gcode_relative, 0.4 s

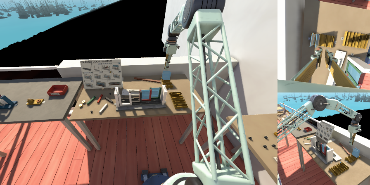R 1006 -141 216, -2 0 -100, -100 -1 2, 13. Base. Camera 62 205 783, 72 -5 -69, -7 -100 0

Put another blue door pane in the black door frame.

G91 G1 X41.3 Y-37.1 Z-36.2 A0.0 B0.0 C0.0 S12.4
